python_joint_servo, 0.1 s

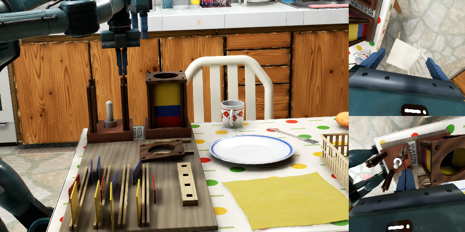R joints 94 -5 -88 74 -87 93 -13, 434 106 204, 1 0 -100, 100 4 1, 1. L joints 111 60 -99 87 -80 99 -138, 487 371 279, 1 0 -100, -26 97 0, 110. Torso joints 348. Base. Camera 515 -1469 532, 4 96 -29, 100 -5 -3
right.servo_j([1.647, -0.083, -1.538, 1.293, -1.511, 1.619, -0.230])
right.gripper.move(0.001)
left.servo_j([1.939, 1.043, -1.731, 1.513, -1.400, 1.732, -2.408])
left.gripper.move(0.110)
torso.move(0.348)
base.move(0.000, 0.000, 0.000)

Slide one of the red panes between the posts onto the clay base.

right.servo_j([1.641, -0.083, -1.541, 1.291, -1.511, 1.615, -0.232])
right.gripper.move(0.000)
